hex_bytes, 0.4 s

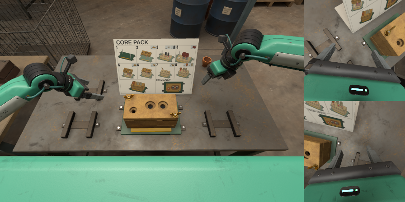R 264 462 415, -10 97 23, 92 0 39, 71. L -263 495 382, 40 82 41, 72 0 -70, 110. Base. Head 0 57. Camera 669, 0 84 54, 100 0 0

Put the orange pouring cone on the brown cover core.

A82B8899675996F9F24F9800800800800800800000800800800800800
